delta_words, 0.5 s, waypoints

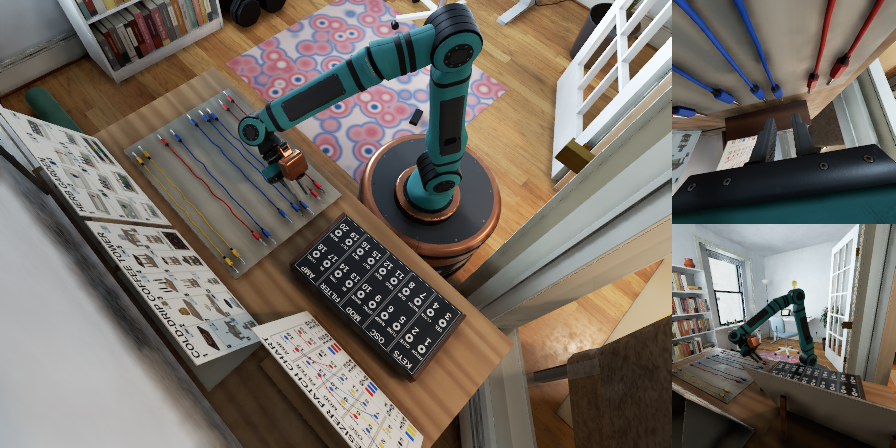R -37 1047 614, 57 58 -58, 71 0 70, 22. Base. Camera 1113, 5 89 44, 100 -6 0

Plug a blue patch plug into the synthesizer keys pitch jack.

R right 3 down 44 near 2 cw 1 B500500500
